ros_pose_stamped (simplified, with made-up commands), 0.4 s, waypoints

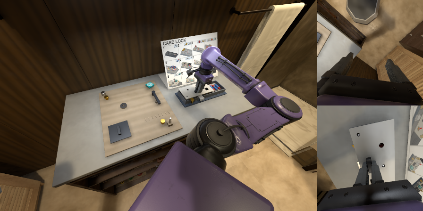R 226 -634 71, 0 0 -100, 86 -51 0, 13. L 408 190 228, 0 0 -100, 0 100 0, 94. Base. Head -53 49. Camera 97 -62 547, 39 -52 -76, -80 -60 0
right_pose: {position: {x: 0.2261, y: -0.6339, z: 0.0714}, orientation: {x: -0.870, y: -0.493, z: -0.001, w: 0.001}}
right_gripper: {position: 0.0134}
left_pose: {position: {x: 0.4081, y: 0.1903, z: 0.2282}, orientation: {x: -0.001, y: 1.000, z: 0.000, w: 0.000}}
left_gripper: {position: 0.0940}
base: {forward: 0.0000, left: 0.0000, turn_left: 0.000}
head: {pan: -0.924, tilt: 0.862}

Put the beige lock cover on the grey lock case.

right_pose: {position: {x: 0.2257, y: -0.6337, z: 0.0563}, orientation: {x: -0.870, y: -0.493, z: -0.002, w: 0.000}}
right_gripper: {position: 0.0000}
left_pose: {position: {x: 0.4079, y: 0.1905, z: 0.2281}, orientation: {x: -0.001, y: 1.000, z: 0.000, w: 0.001}}
